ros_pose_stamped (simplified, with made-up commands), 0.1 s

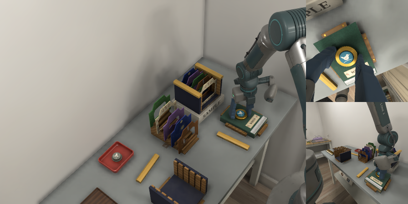R 513 -265 40, -5 -7 -100, -50 -86 9, 55. Base. Camera -78 592 1159, 58 -38 -72, -61 -79 -8
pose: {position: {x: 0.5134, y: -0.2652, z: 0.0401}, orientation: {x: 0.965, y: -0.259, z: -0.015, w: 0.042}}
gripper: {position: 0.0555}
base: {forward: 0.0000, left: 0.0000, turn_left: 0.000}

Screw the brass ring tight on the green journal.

pose: {position: {x: 0.5109, y: -0.2626, z: 0.0396}, orientation: {x: 0.949, y: -0.312, z: -0.017, w: 0.041}}
gripper: {position: 0.0461}
base: {forward: 0.0001, left: 0.0001, turn_left: 0.000}
